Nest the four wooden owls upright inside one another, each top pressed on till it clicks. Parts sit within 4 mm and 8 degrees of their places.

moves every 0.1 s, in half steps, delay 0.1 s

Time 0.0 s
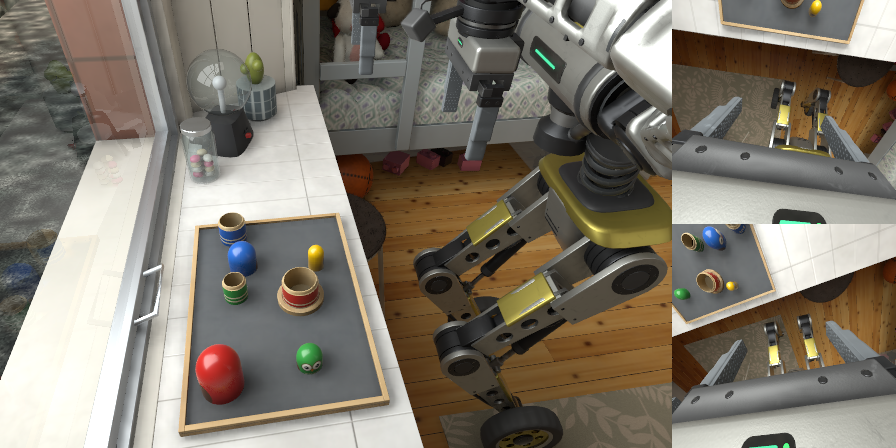C542 R517571432500600500493500600110e540529500 L548576383500600500492500600110e577534318

hold
B502500494
B507500479
B513500462
R497502503 B517499453
B516499456
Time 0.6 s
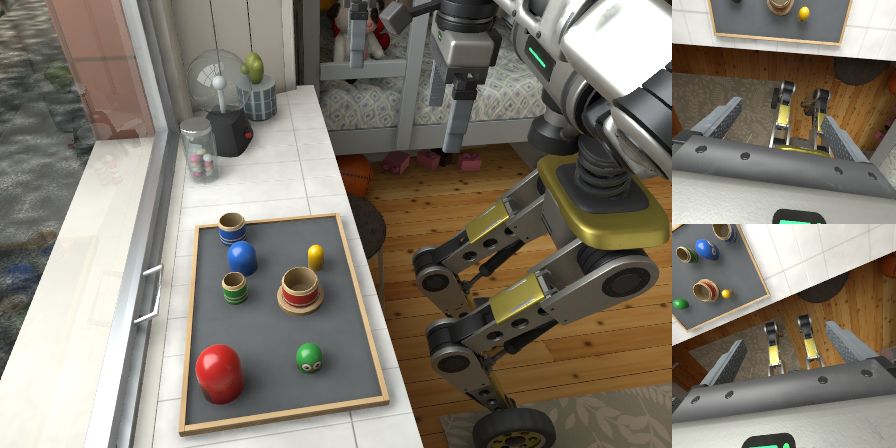C542 R513571440500600500500500600110e541529504 L541576388500600500500500600110e568534321

B511500469
hold
R502498495
hold
R500500500
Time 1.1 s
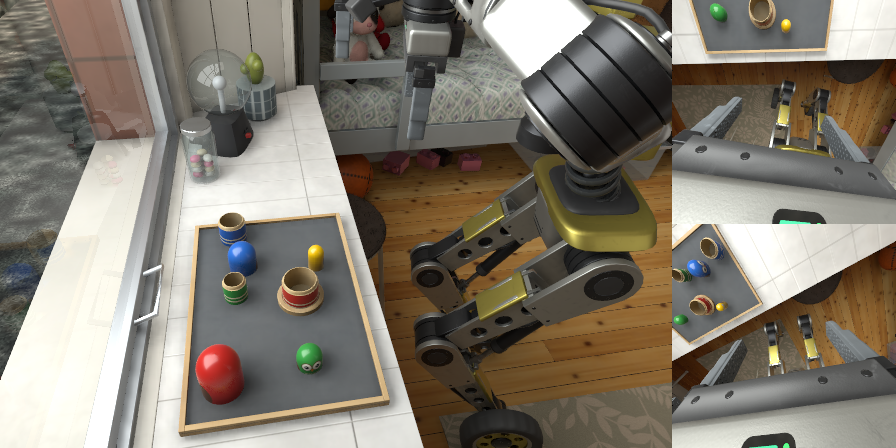C542 R510571447500600500508500600110e543529510 L534576394500600500507500600110e553534326

hold
hold
L490512498500492500460
L479526498500482500460
L471540498500472500460
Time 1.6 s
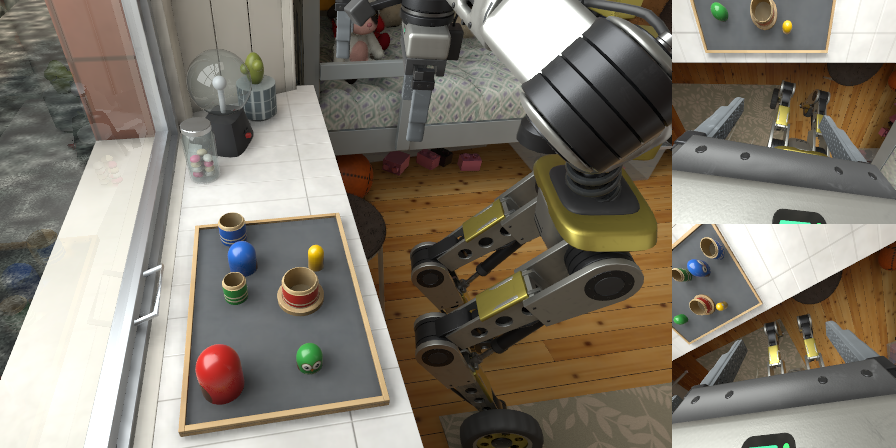C542 R511572447500600500508500600110e543529510 L533577394500600500503500600089e553535325

L463546497500468500475
L461550496500466500500
L461550496500464500500
L461548496500464500500e488510503
L461548496500466500500e489508505
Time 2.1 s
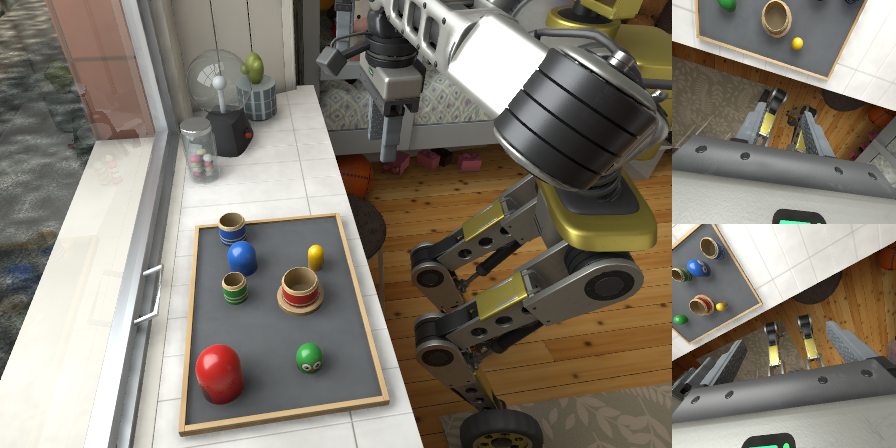C542 R510572447500600500508500600110e543529510 L523590393501600500473500596049e549539326

L462548498501466502500
L462550498501466502500
L461550496500466500500
L461550496500466500500
L462548498501466502500
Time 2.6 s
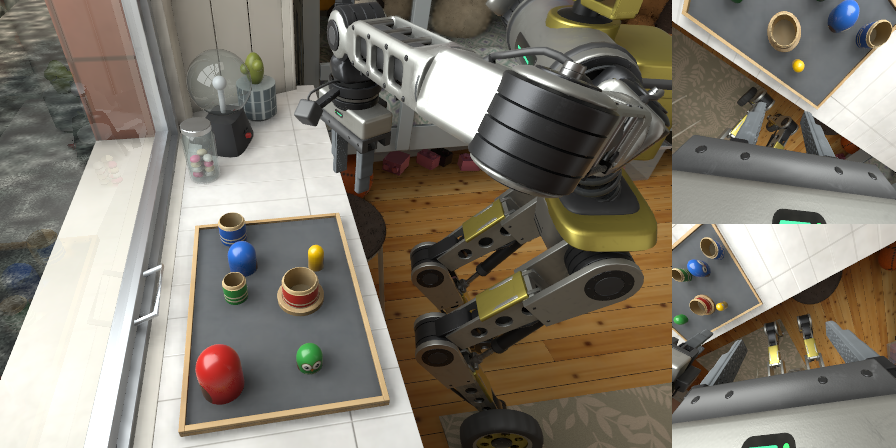C542 R510572447500600500508500600110e543529510 L512604391501600500443500583049e545543327

L463548497500466500500
L465550496500466500500
L468554497498466501500e483512512
L472564497499474503500e483514512
L478572499501482502500
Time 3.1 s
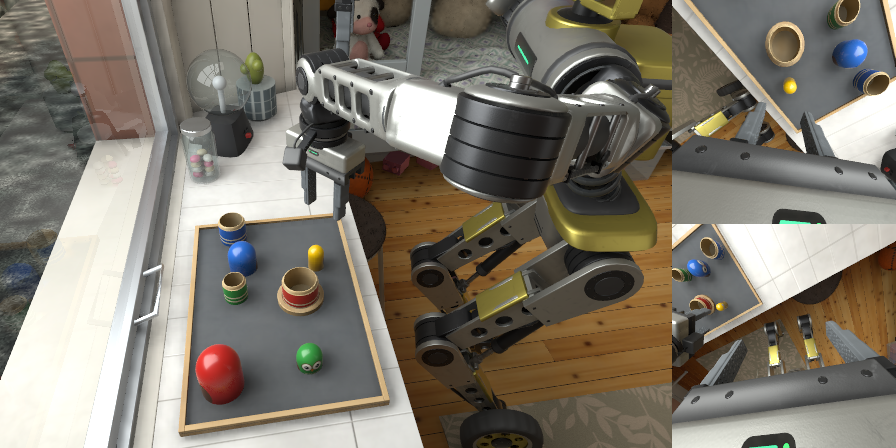C542 R510572447500600500508500600110e543529510 L504616390501600500422500563049e540547330

L487568499
L493554499500498500500
L497528499
L500508500
L500500500
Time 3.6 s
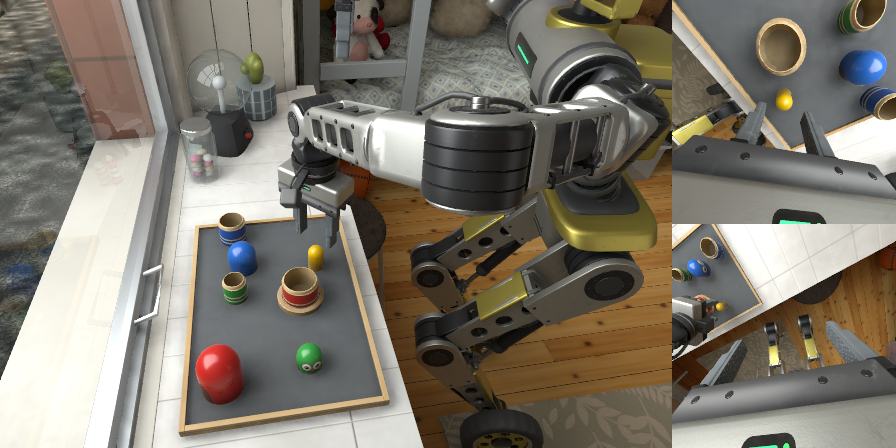C542 R510572447500600500508500600110e543529510 L500631390500600500417500556049e537553332

hold
L500504500
L500520500
L500538500
L500538500
L500528500
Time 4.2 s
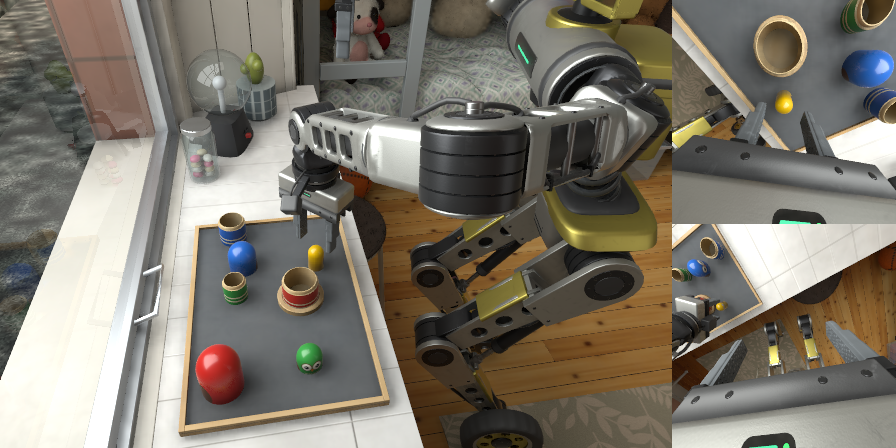C542 R510572447500600500508500600110e543529510 L500635390500600500417500556049e536555333

L500516500
hold
L500500500
L500498500500498500470
hold
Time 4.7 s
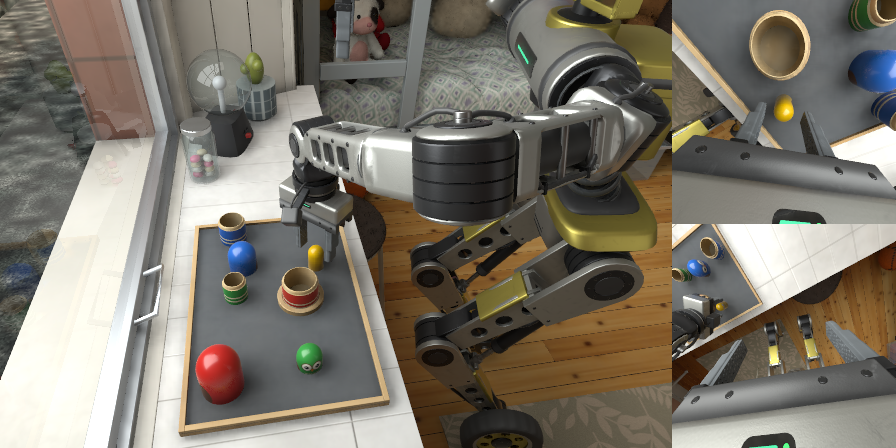C542 R510572447500600500508500600110e543529510 L500639390500600500417500556049e535557333

L500500500
hold
hold
hold
L497472497
L488446492
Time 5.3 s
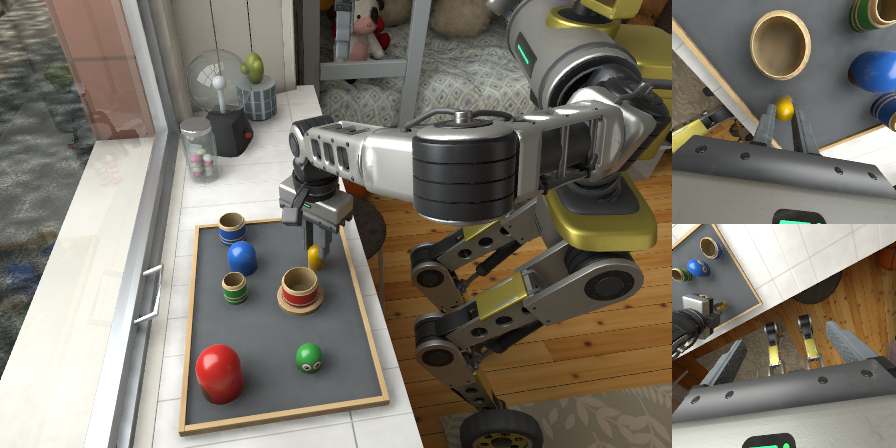C542 R510572447500600500508500600110e543529510 L500639390500600500417500556023e535557333

L463434482e511472495
L439438466e505476502
L419454457
L411474453
L407484450
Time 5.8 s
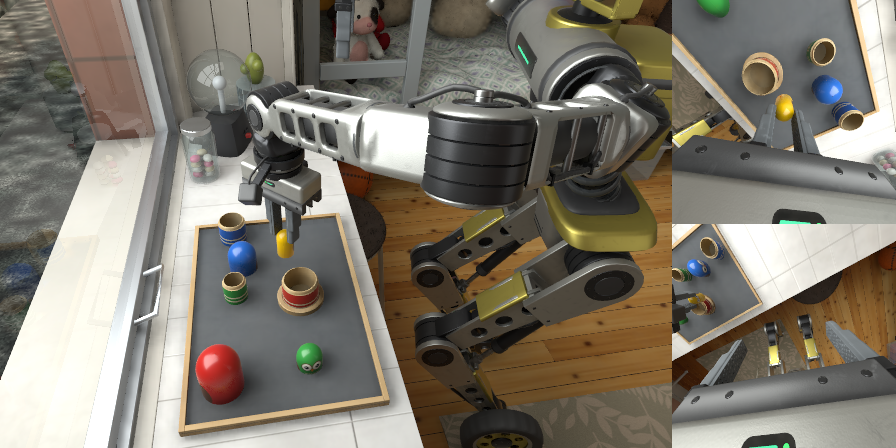C542 R510572447500600500508500600110e543529510 L488624383500600500417500556023e537552333

L410488451
L433504462
L459518477
L480516489
hold
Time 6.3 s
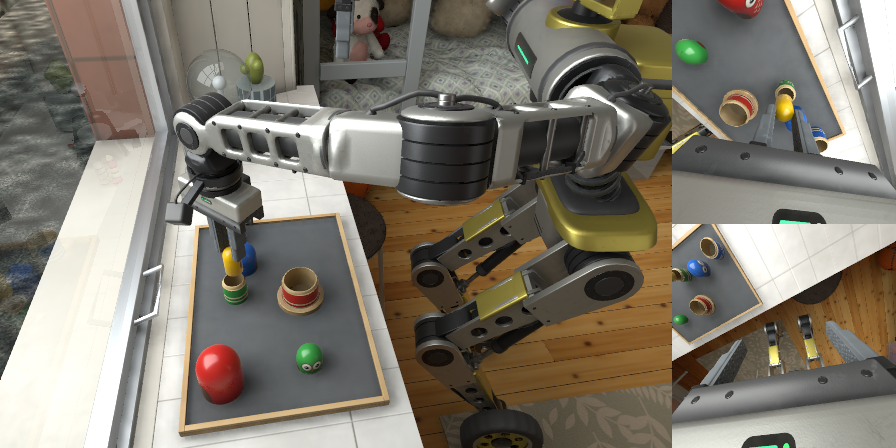C542 R510572447500600500508500600110e543529510 L468624372500600500417500556023e531556339

hold
hold
L500518500
L500534500
L502544499502502499500
L500544500
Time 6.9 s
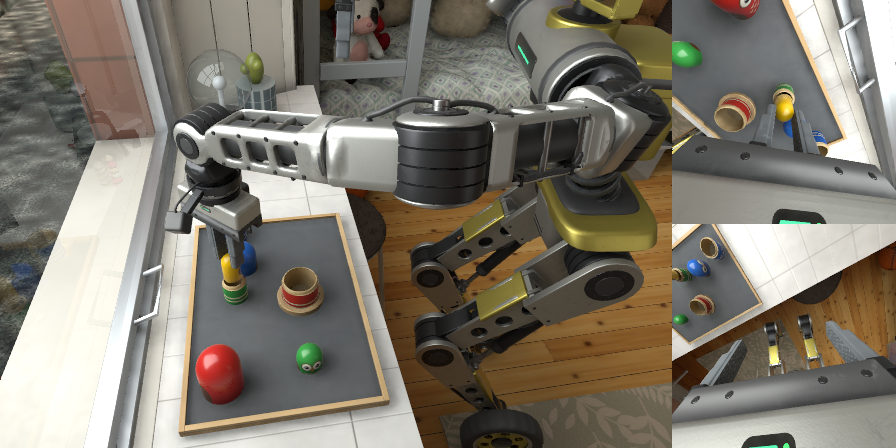C542 R510572447500600500508500600110e543529510 L468628372500600500417500556023e530558340

L500540500
L501534502
L500522500
L500510500500500500537
hold
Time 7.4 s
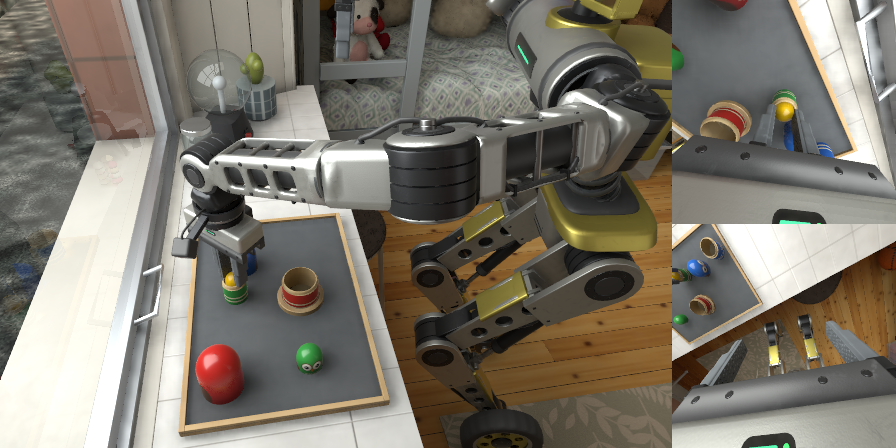C542 R510572447500600500508500600110e543529510 L468638372500600501417500556023e529563340

hold
L500500500
hold
hold
L507476492e510480489
L521456479e521466473
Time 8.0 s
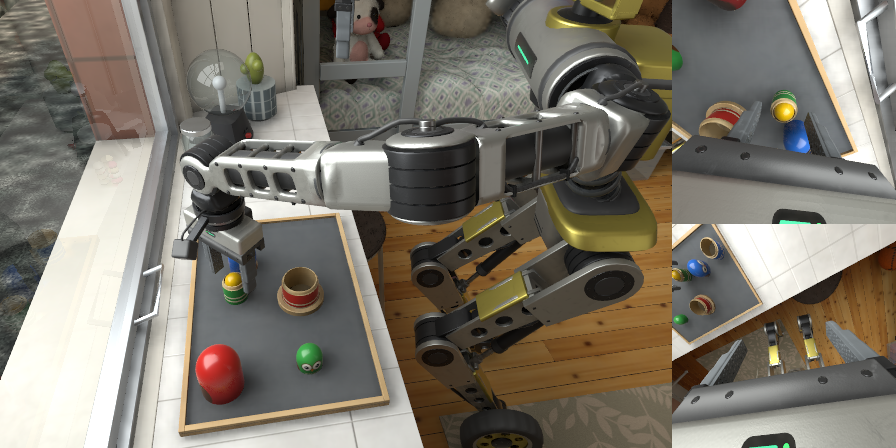C542 R510572447500600500508500600110e543529510 L468638372501600501418500557060e529563340

L544464456e542474443
L565488435498500501500e558486425
L575504424
L576506426
L578510425
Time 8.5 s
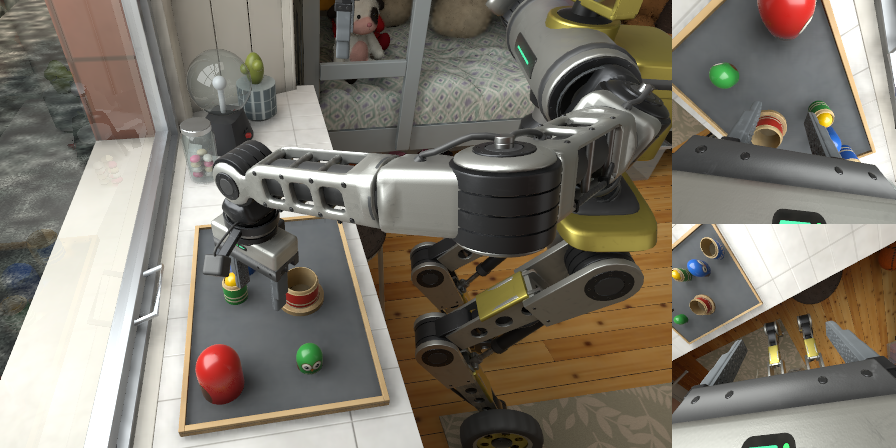C542 R510572447500600500507500600110e543529510 L481632359499600500417499556060e542557325

L575510429
L561508442
L543504459
L522502477
hold
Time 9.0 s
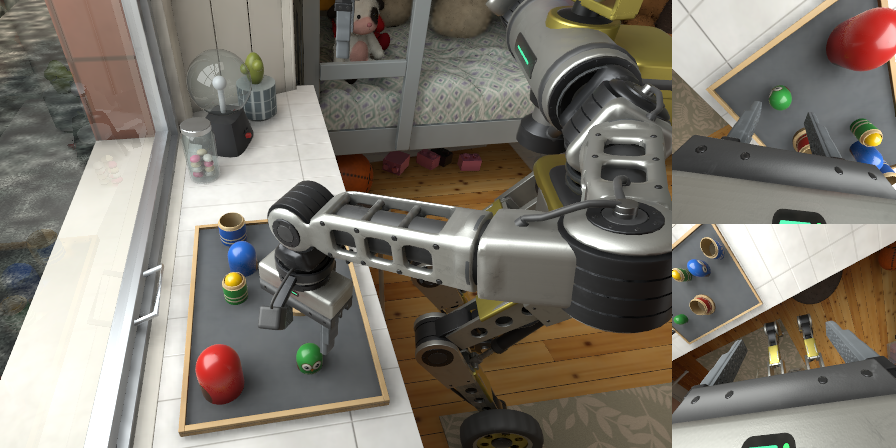C542 R510572447500600500508500600110e543529510 L499634343499600500417499556060e561561311

hold
hold
L500520500
L502538499500498500500
L502544499
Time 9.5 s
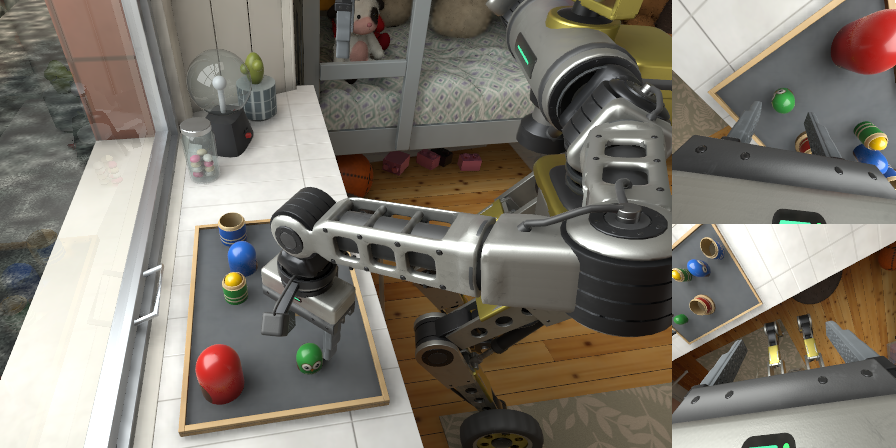C542 R510572447500600500508500600110e543529510 L500637342500600500417500556060e562562311

L499540498
L499532498
L500522500500500500463
L501512502
hold
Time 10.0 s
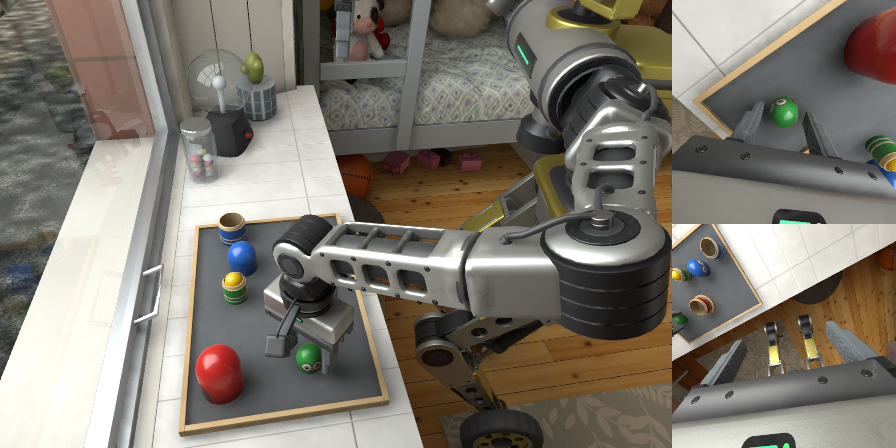C542 R510572447500600500508500600110e543529510 L500645342500600500417500556040e560564311

L500502500
hold
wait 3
L493476508
L482450519
L457446541
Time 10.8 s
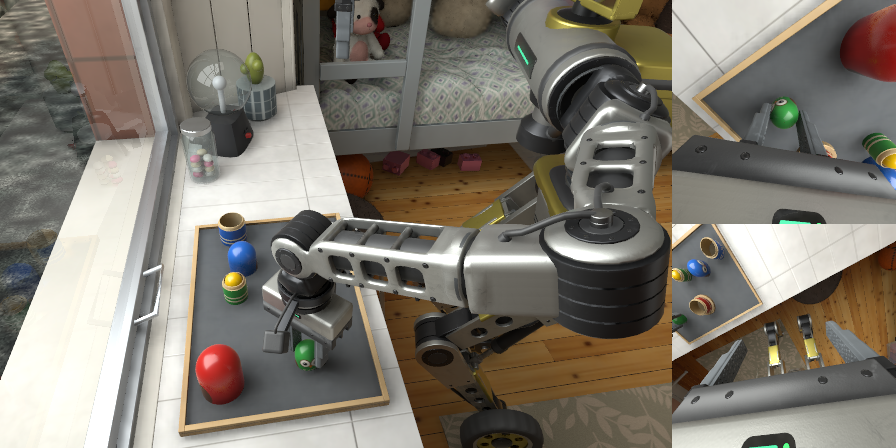C542 R510572447500600500508500600110e543529510 L498642343500600500417500556036e559564312

L436460562
L424472574
L422474575
L423474577
L424478574
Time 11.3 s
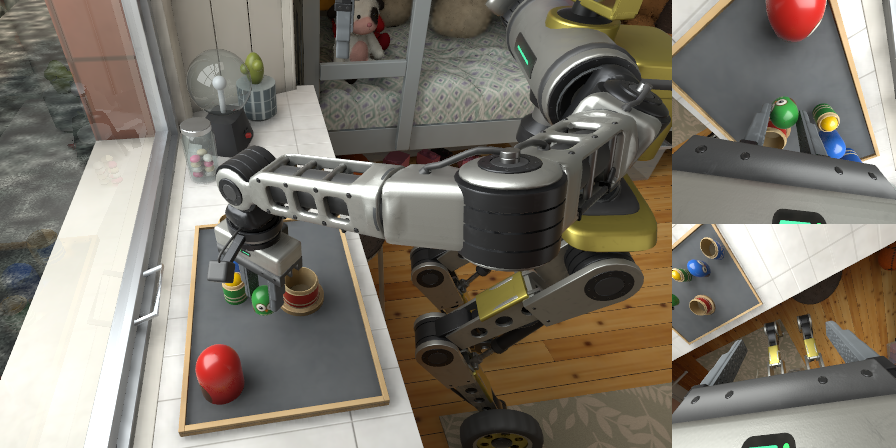C542 R510572447500600500508500600110e543529510 L481632360500600500417500556036e543560324

L438482561
L454486545
L475492522
hold
hold
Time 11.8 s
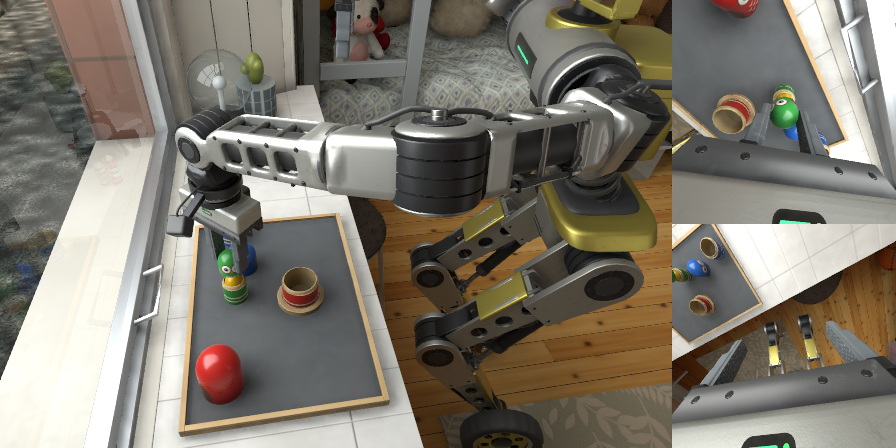C542 R510572447500600500508500600110e543529510 L468629372500600500417500556036e531559339

hold
L500500500
hold
L500506500
L500520500
L500528500
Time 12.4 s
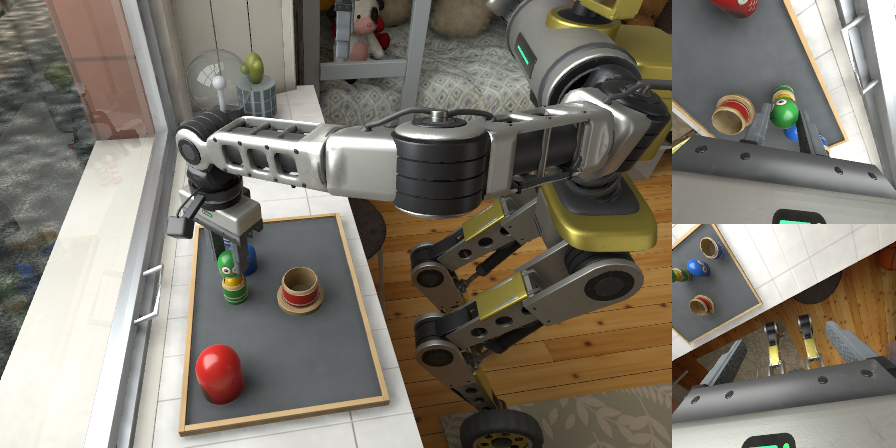C542 R510572447500600500508500600110e543529510 L468630372500600500417500556036e531560339

L499528498
L500526500
L500526500
L500524500
L500526500
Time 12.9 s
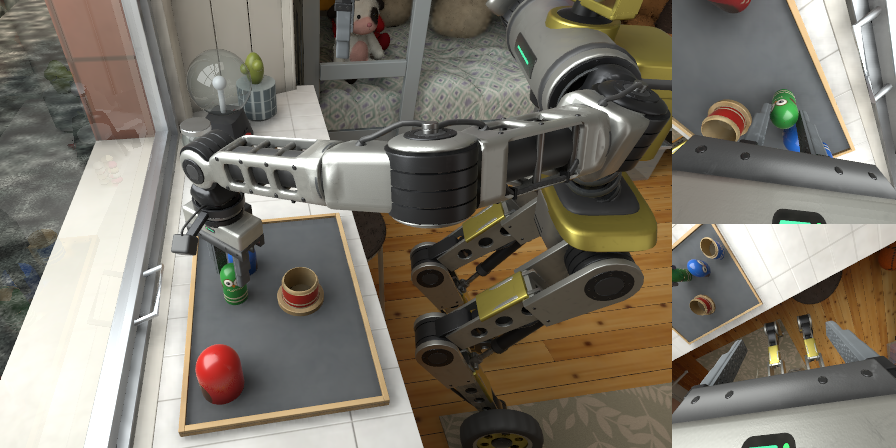C542 R511571447500600500508500600110e543529510 L468636372500600500417500556036e530563340

L500530500
hold
hold
L502502499
L502474499
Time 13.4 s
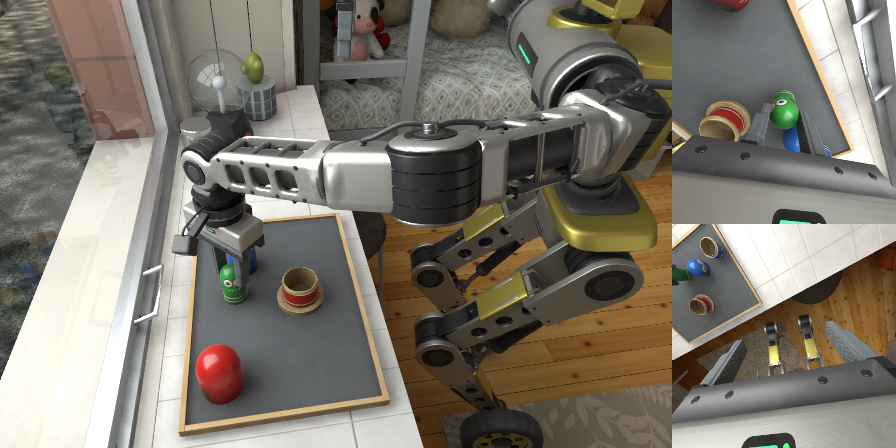C542 R511571447500600500508500600110e543529510 L468637372499600500417499556036e530563340

L501438506e504464500
L496410521
L491420548
L486442572
L485468588
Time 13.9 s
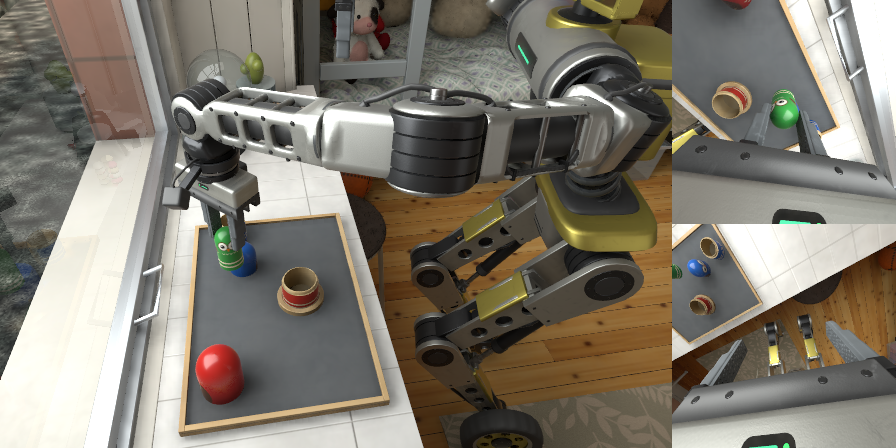C542 R510571447500600500508500600110e543529510 L466620379500600500417500556036e529556342

L484486595
L482498596
L482502591
L487514569
L491526539
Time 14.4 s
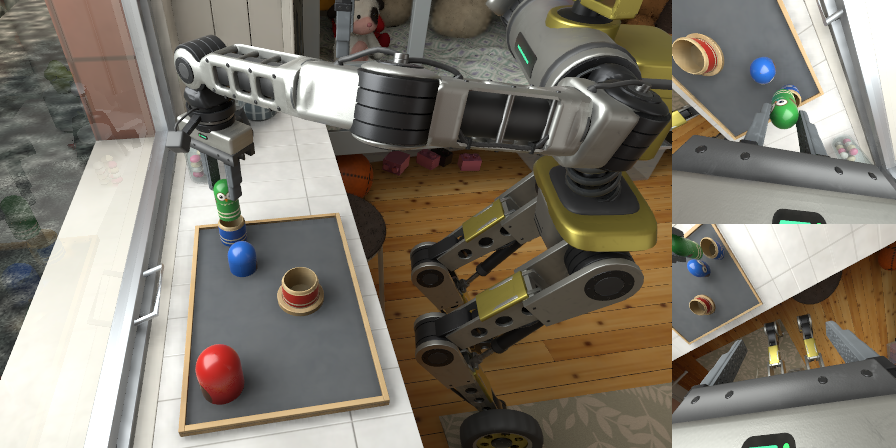C542 R510572447500600500508500600110e543529510 L462618404500600500417500556036e522556362

L496520515
hold
hold
hold
L500520500501502502500
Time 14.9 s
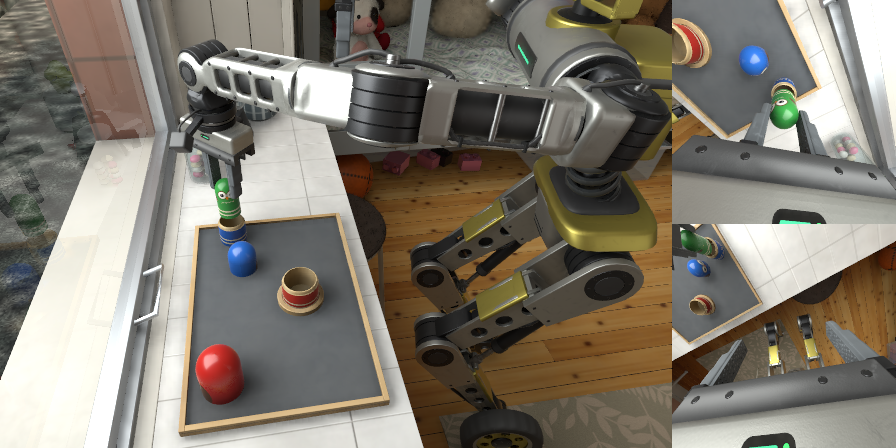C542 R510572447500600500508500600110e543529510 L461621407500600500417500556036e521558367

L500538500502502504500
L501548497
L499546498
L500544500
L500538500
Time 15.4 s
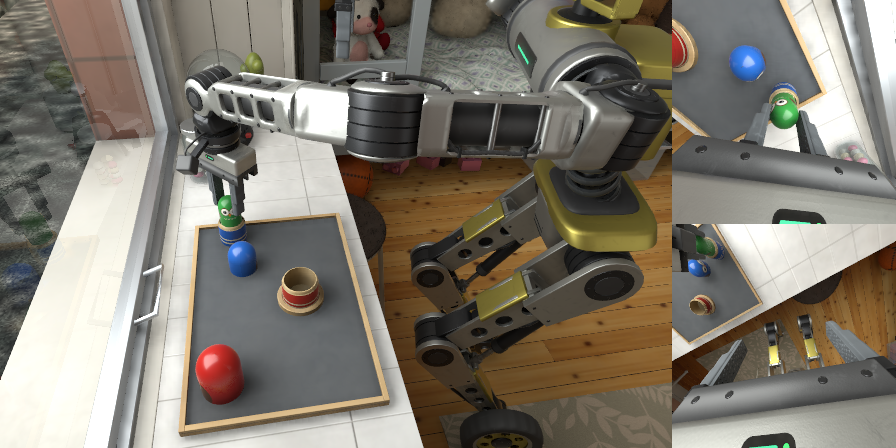C542 R510572447500600500508500600110e543529510 L461631407498600501417498556036e520562366

L500524500
L498510501500500500534
hold
hold
hold
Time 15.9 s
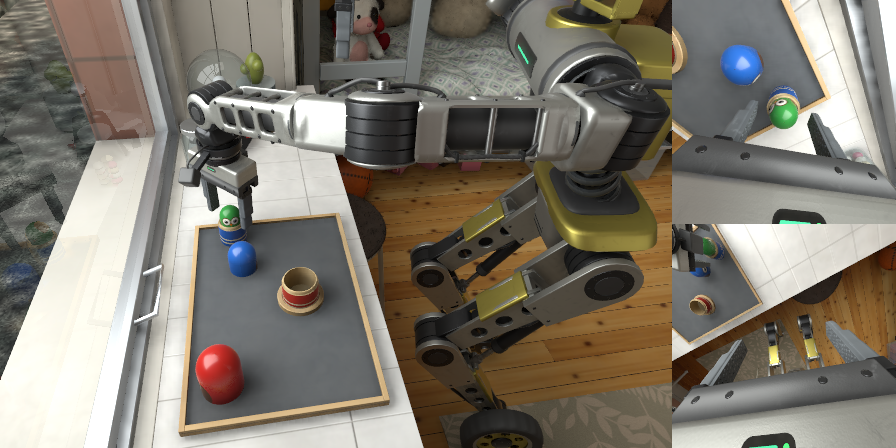C542 R510572447500600500508500600110e543529510 L461636407498600501417498556070e520565367

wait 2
L503480497
L504462489e506470484
L512452468
L521460444
L527478429499500498500
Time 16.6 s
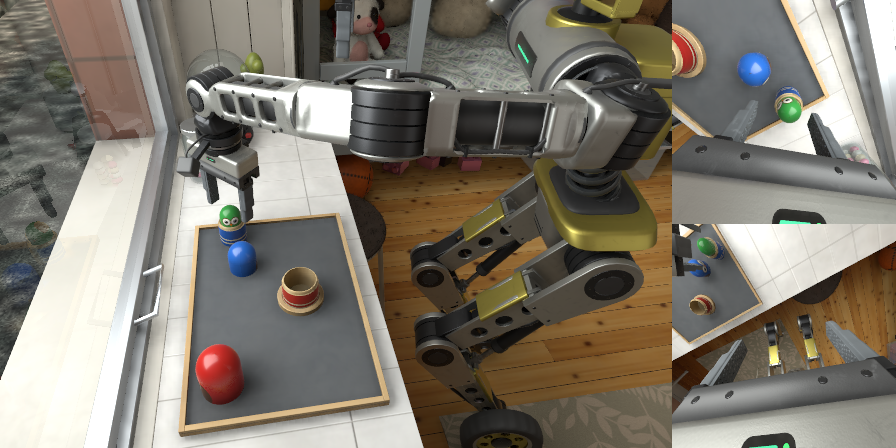C542 R510572447500600500508500600110e543529510 L463628402498600501418498557070e521560362

L528498426498500496500
L520516447
L510524474
L505518491
L501506497
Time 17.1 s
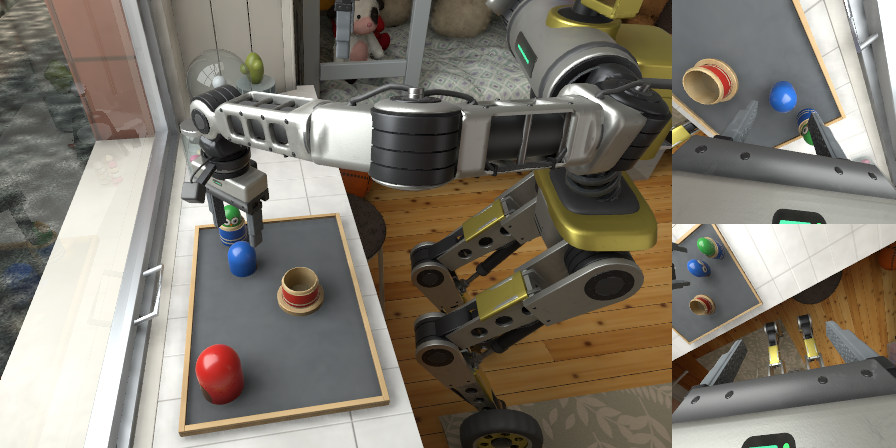C542 R510572447500600500508500600110e543529510 L468630389500600500418500557070e526559348

hold
hold
L500526500
L500550500
L502562499
L500558500
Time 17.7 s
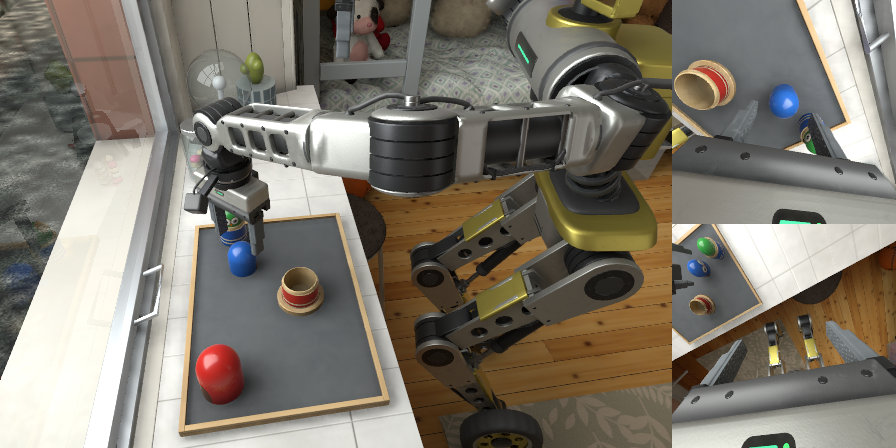C542 R510572447500600500508500600110e543529510 L468635389500600500417500556070e525562348

L500544500
L500528500500500500464
L500514500
L500508500
hold
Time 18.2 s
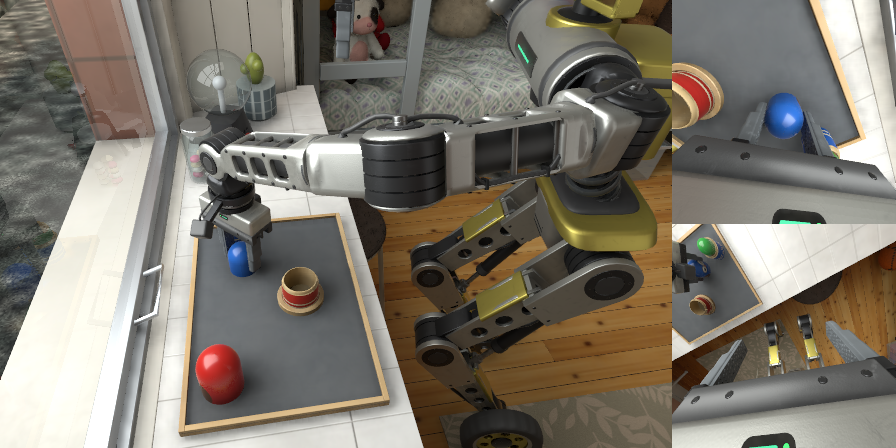C542 R510572447500600500508500600110e543529510 L468645389500600500417500556047e525567350

hold
L500474500
L499442503
L492414517e501452508
L488406536e493454529
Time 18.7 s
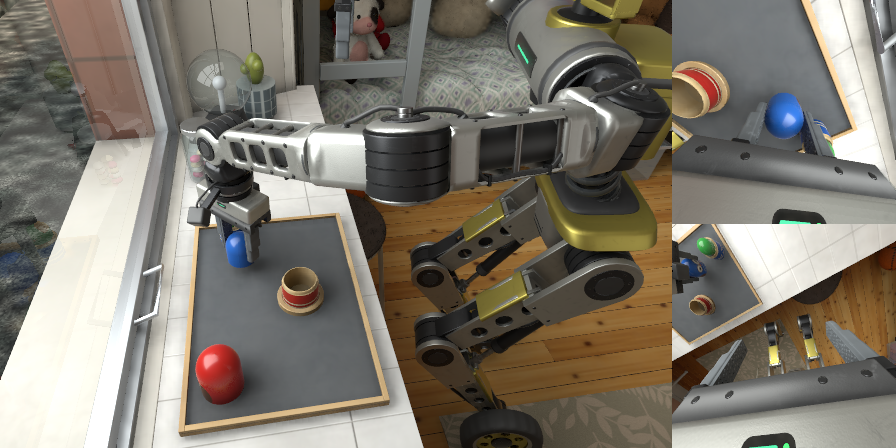C542 R510572447500600500508500600110e543529510 L468637389499600500417500556047e525564349

L477416561e484466558
L469440578
L474474569
L482502548
L490510522
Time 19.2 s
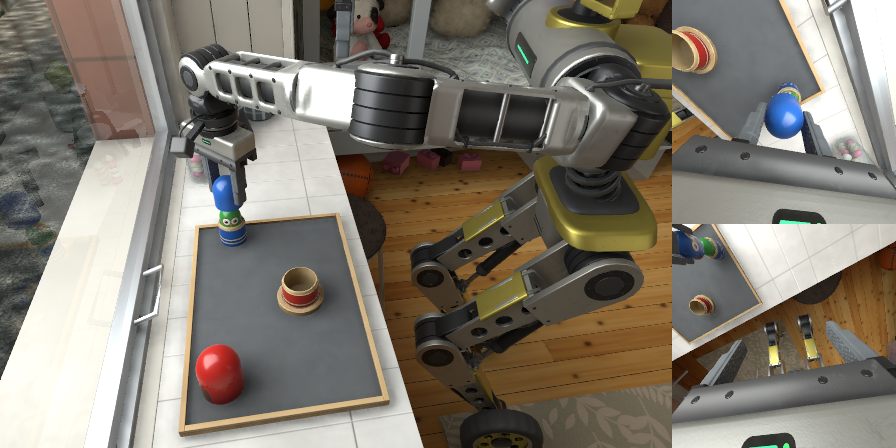C542 R510572447500600500508500600110e543529510 L462622405500600500418500557047e521557364

hold
hold
hold
hold
hold
L500520500
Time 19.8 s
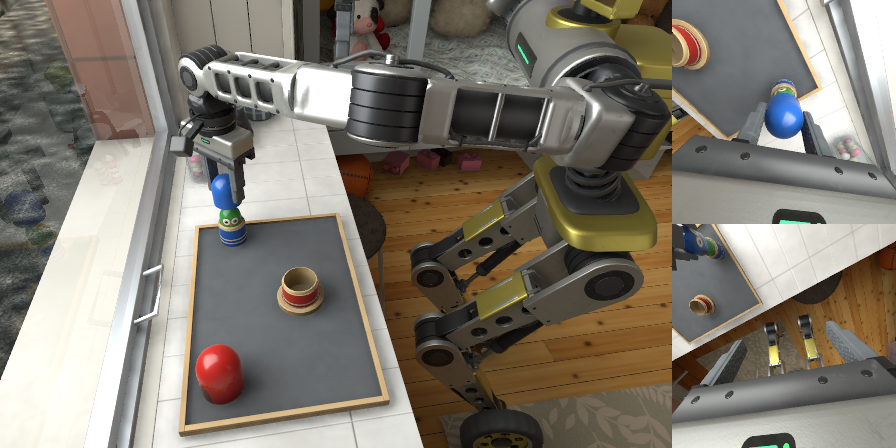C542 R510572447500600500508500600110e543529510 L461623407500600500418500557047e521558367

L500542500502498499500
L500552500
L499546498500500500500
L500538500
L500532500
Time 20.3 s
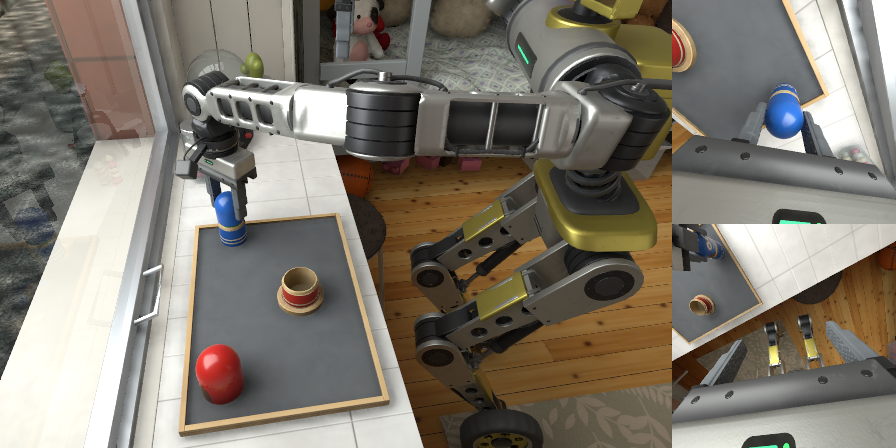C542 R510572447500600500508500600110e543529510 L461633407500600500417500556047e520563367

L500526500
L500530500
hold
L502530499
hold
L502528499
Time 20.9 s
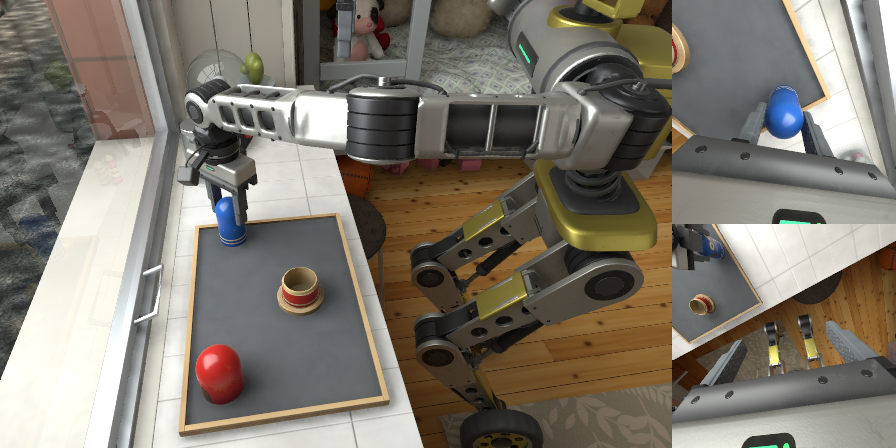C542 R511571447500600500508500600110e543529510 L461635407499600500417499556047e520565368

L502524499
L506502493
L515478484
L537458461
L555448442
L567458430
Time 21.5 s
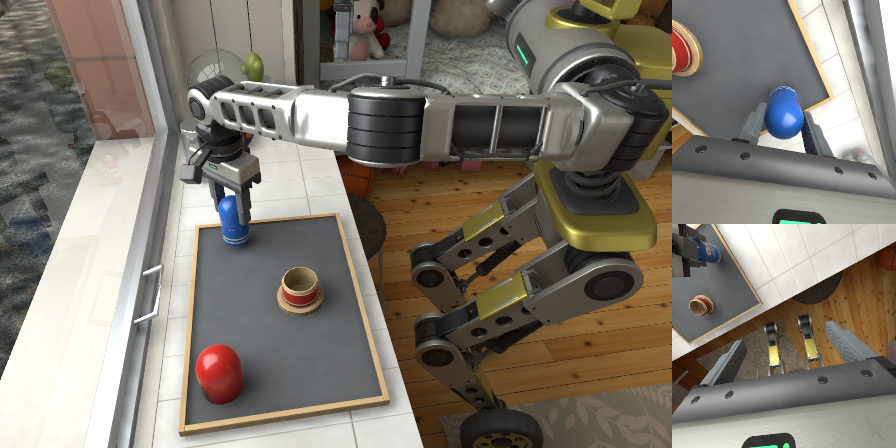C542 R510572447500600500508500600110e543529510 L464631403500600500417500556047e521561361

L568464427
L570466427e552468411
L570466427
L570466427
L567472430
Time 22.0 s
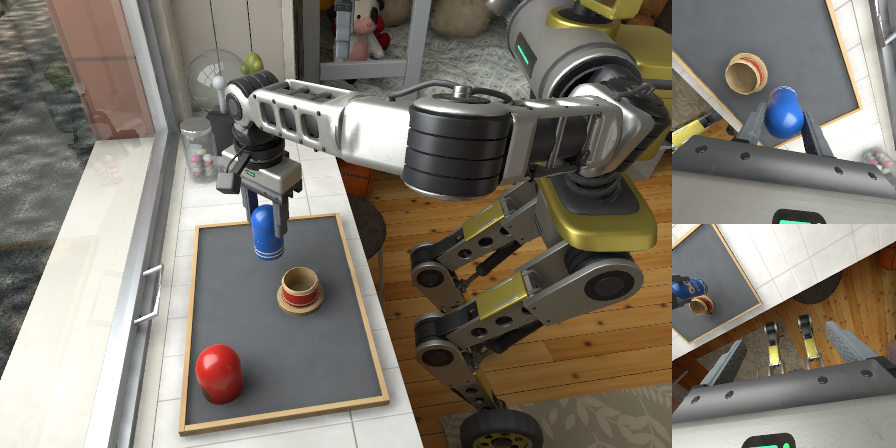C542 R510572447500600500508500600110e543529510 L483621384499600500417499556047e535552335

L552492446
L533510465
L515512484
hold
hold
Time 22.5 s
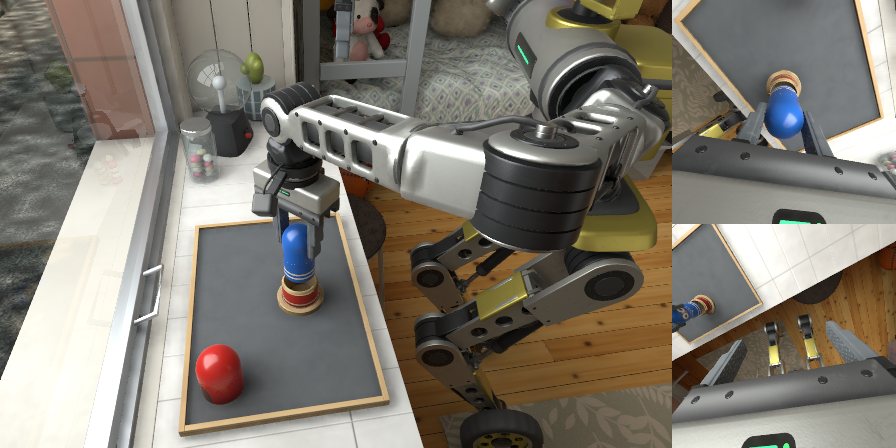C542 R510572447500600500508500600110e543529510 L495620372500600500417500556047e546553323

hold
L499518498
L499536498501500502500
L499546498
L500546500
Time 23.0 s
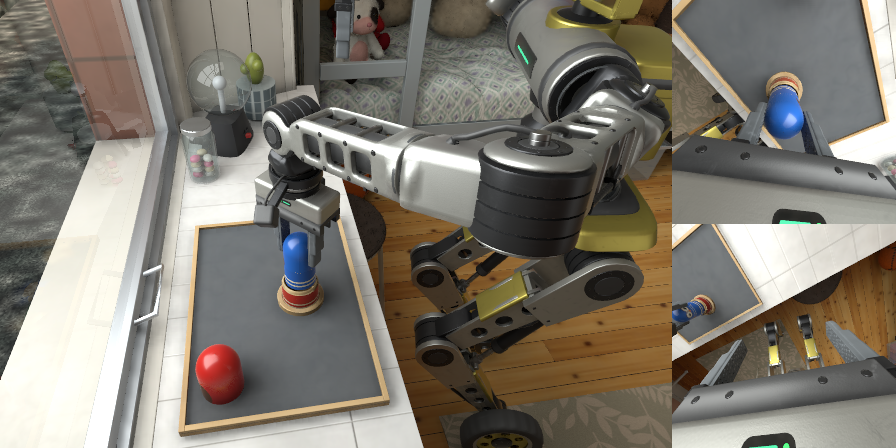C542 R510572447500600500508500600110e543529510 L494625372499600500417499556047e546555323

L500544500
L500538500e492508506
L500524500
L500510500500500500534
hold
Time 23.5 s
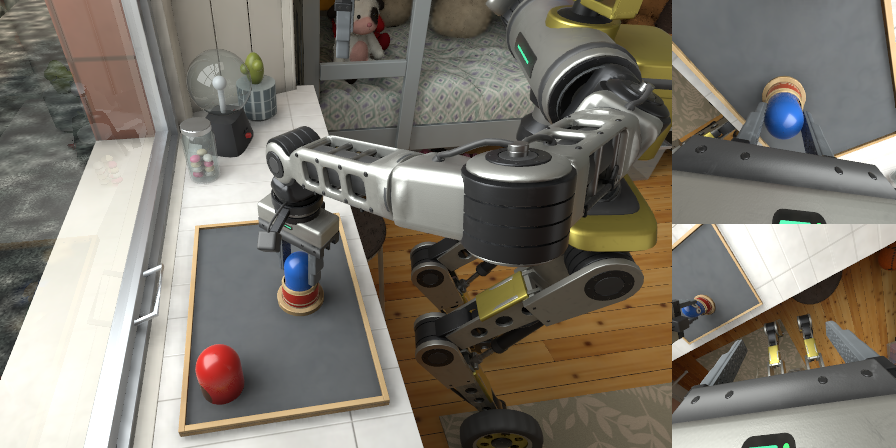C542 R510572447500600500508500600110e543529510 L494634372499600501417499556049e544558323

hold
hold
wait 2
L486494478
L468488453
L455482430
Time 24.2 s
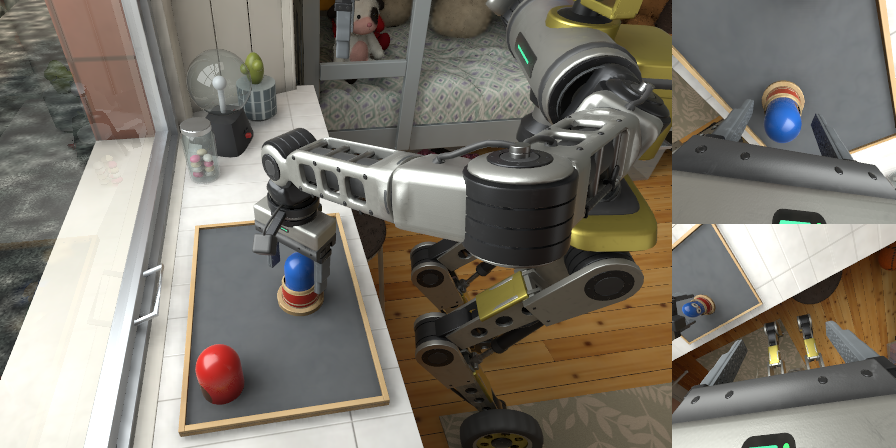C542 R510572447500600500508500600110e543529510 L492633369500600500417499556081e544558323

L448480418
L445478413
L444478411
L443478412e488496512
L445480417
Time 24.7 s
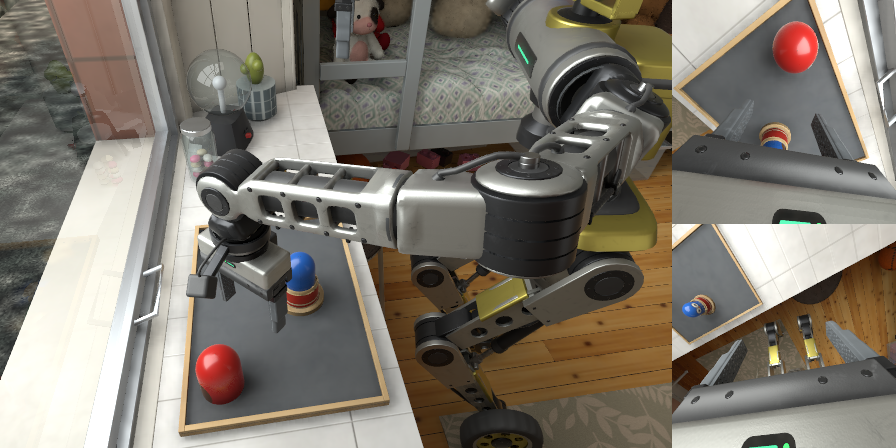C542 R510572447500600500508500600110e543529510 L479628346500600501417499556081e546559322

L454482433498500501500
L469488450
L483494472
hold
hold
